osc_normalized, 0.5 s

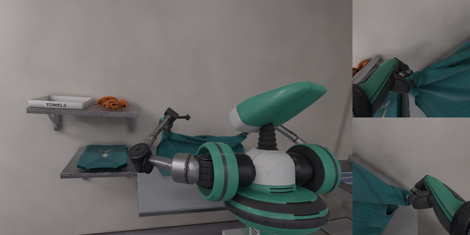R 685 -303 1027, 35 0 -94, 94 0 35, 0, tips 19 47 122, 16 61 126, 3 50 124, -13 49 122, -27 51 109. L 689 255 1029, 36 0 -93, -93 1 -36, 2, tips 16 -41 123, 20 -59 126, 3 -57 126, -13 -51 122, -27 -52 109. Base. Camera -484 488 1354, 95 -23 -19, -22 -97 9

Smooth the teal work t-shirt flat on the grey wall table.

[0.252, 0.008, -0.277, -0.003, -0.076, 0.004, 1.00, 0.000, 0.000, 0.000, 0.000, 0.000, 0.000, 0.000, 0.000, 0.000, 0.000, 0.000, 0.000, 0.000, 0.000, 0.000, 0.273, 0.001, -0.273, 0.001, -0.070, 0.003, 1.00, 0.000, 0.000, 0.000, 0.000, 0.000, 0.000, 0.000, 0.000, 0.000, 0.000, 0.000, 0.000, 0.000, 0.000, 0.000, 0.000, 0.000, 0.000]
